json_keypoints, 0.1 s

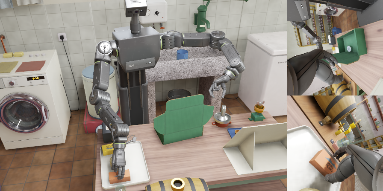R 677 -303 52, -4 -23 -97, 99 -15 -1, 56, tips 13 5 104, 20 74 105, 5 74 105, -8 34 55, -18 33 50. L 530 311 254, 63 -36 -69, 58 81 10, 35, tips 13 -15 104, 20 -63 105, 5 -63 105, -8 -34 56, -17 -33 50. Base. Camera 1541 -433 1004, -81 26 -52, 32 95 -4
{"right": {"points": [681.6, -275.1, 168.5, 639.2, -296.8, 52.0, 714.3, -308.4, 51.5], "thumb": [12.7, 5.5, 104.4], "index": [20.1, 74.0, 105.2], "middle": [5.3, 74.1, 105.4], "ring": [-8.5, 33.8, 55.4], "little": [-17.8, 32.8, 49.6]}, "left": {"points": [454.7, 354.5, 337.1, 545.7, 333.6, 256.9, 513.9, 288.9, 251.4], "thumb": [12.7, -15.3, 104.5], "index": [19.6, -63.1, 105.4], "middle": [5.4, -63.2, 105.1], "ring": [-7.9, -33.7, 55.6], "little": [-17.3, -32.8, 50.2]}, "base": [0.0, 0.0, 0.000]}

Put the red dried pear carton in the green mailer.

{"right": {"points": [681.2, -275.3, 146.0, 637.7, -297.2, 29.5, 715.0, -308.8, 29.1], "thumb": [12.7, 3.7, 104.5], "index": [20.1, 74.8, 105.7], "middle": [5.3, 74.7, 105.4], "ring": [-8.5, 33.8, 55.1], "little": [-17.8, 32.8, 50.0]}, "left": {"points": [454.8, 354.6, 337.2, 545.8, 333.8, 256.9, 513.9, 288.8, 251.4], "thumb": [12.9, -15.0, 104.6], "index": [19.6, -62.8, 105.5], "middle": [5.4, -63.0, 105.2], "ring": [-7.9, -33.6, 55.5], "little": [-17.6, -32.8, 50.4]}, "base": [-0.2, -0.1, 0.000]}
